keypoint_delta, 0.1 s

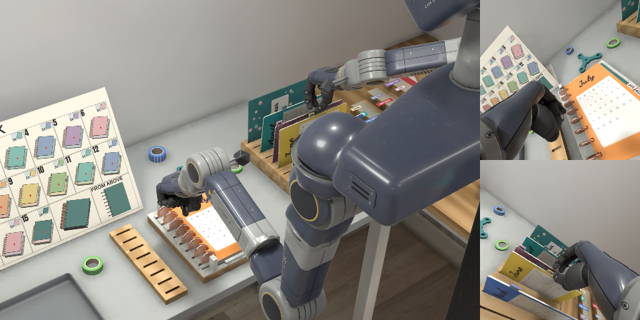R 217 1066 1564, -11 98 15, -58 -19 80, 3, tips 15 38 124, 24 56 125, 6 56 125, -10 40 66, -22 39 59. L -85 1142 1255, 0 100 0, 58 0 -81, 0, tips 21 -44 80, 18 -47 124, 6 -44 75, -10 -40 66, -22 -38 60. Base. Camera 2049, 2 62 78, 100 -3 0

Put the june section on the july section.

R500512500497499503502501496t500500500i500499500r500500499l500500500 L500500500t500500500i500500500m500500500r500500500l500499500 B500500500
